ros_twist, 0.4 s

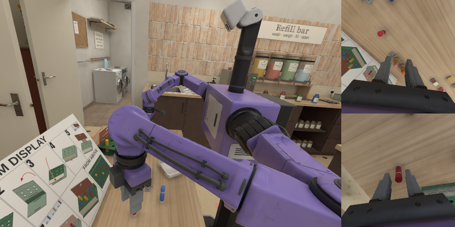R 428 -219 65, 0 0 -100, 18 98 0, 35. L 411 351 157, 0 0 -100, -64 77 0, 35. Base. Camera 349 645 512, -5 -93 -36, -100 2 9

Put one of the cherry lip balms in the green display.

right_twist: {linear: {x: -0.002, y: 0.000, z: -0.002}, angular: {x: 0.00, y: 0.00, z: 0.00}}
right_gripper: {position: 0.026}
left_twist: {linear: {x: 0.000, y: 0.000, z: 0.000}, angular: {x: 0.00, y: 0.00, z: 0.00}}
left_gripper: {position: 0.035}
cmd_vel: {linear: {x: 0.000, y: 0.000}, angular: {z: 0.000}}
